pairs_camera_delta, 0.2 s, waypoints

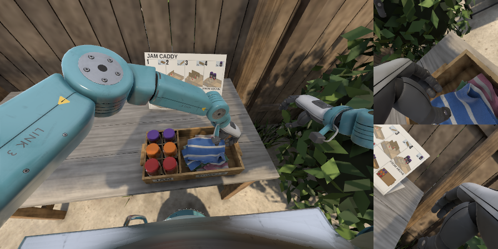R 361 -31 489, -3 30 95, -8 -95 29, 51, tips 15 14 125, 21 80 125, 4 79 125. L 148 78 558, -18 62 77, -97 1 -24, 31, tips 15 -24 124, 21 -70 126, 4 -70 125. Base. Camera 1394, 0 -60 -80

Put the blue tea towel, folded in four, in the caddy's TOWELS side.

R: position x=+1 y=+0 z=+0 rotation rx=+0.6 ry=+0.0 rz=+0.0 grip=+1 thumb thumb_x=+0 thumb_y=+0 thumb_z=+0 index index_x=-1 index_y=+1 index_z=+0 middle middle_x=+0 middle_y=+0 middle_z=+0 | L: position x=-11 y=-15 z=-15 rotation rx=+0.6 ry=-1.3 rz=-5.7 grip=-1 thumb thumb_x=+0 thumb_y=+0 thumb_z=+0 index index_x=+0 index_y=+0 index_z=+0 middle middle_x=+0 middle_y=+0 middle_z=+0 | base forward=+0 left=-1 turn_left=+0.0
